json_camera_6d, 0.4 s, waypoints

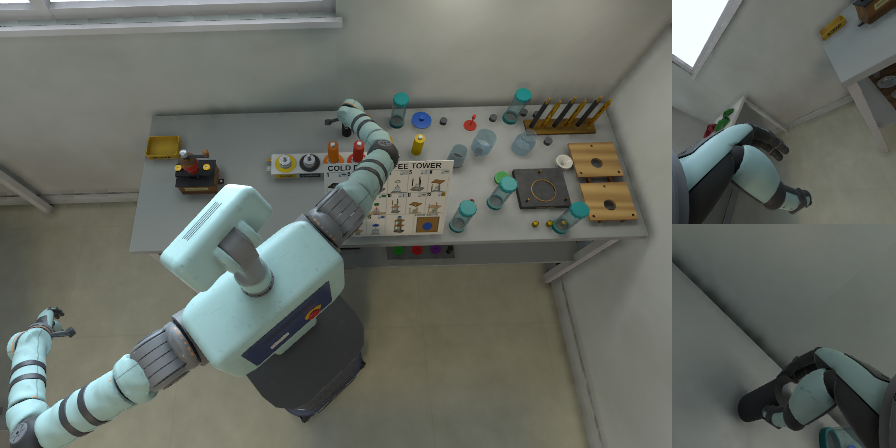R 40 -387 1625, 1 39 92, 3 -92 39, 33, tips 12 17 104, 18 62 105, 3 63 105. L -808 296 1272, 1 40 92, 56 76 -34, 51, tips 13 -8 105, 18 -71 106, 4 -71 105. Base. Camera 1419, -1 -40 -92
{"right": {"position": [0.040, -0.387, 1.625], "rotation": [-0.999, -0.025, 0.021, 0.031, -0.919, 0.394], "gripper": 0.033, "thumb": [0.012, 0.017, 0.104], "index": [0.018, 0.062, 0.105], "middle": [0.003, 0.063, 0.105]}, "left": {"position": [-0.808, 0.296, 1.272], "rotation": [0.830, -0.514, 0.217, 0.558, 0.758, -0.337], "gripper": 0.051, "thumb": [0.013, -0.008, 0.105], "index": [0.018, -0.071, 0.106], "middle": [0.004, -0.071, 0.105]}, "base": [0.000, 0.000, 0.000]}

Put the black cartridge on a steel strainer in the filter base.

{"right": {"position": [0.025, -0.396, 1.564], "rotation": [-0.999, -0.025, 0.020, 0.031, -0.919, 0.394], "gripper": 0.018, "thumb": [0.013, 0.032, 0.101], "index": [0.018, 0.052, 0.103], "middle": [0.004, 0.058, 0.104]}, "left": {"position": [-0.808, 0.296, 1.272], "rotation": [0.830, -0.514, 0.217, 0.558, 0.758, -0.337], "gripper": 0.051, "thumb": [0.013, -0.008, 0.105], "index": [0.018, -0.072, 0.106], "middle": [0.004, -0.071, 0.105]}, "base": [0.000, 0.000, 0.000]}
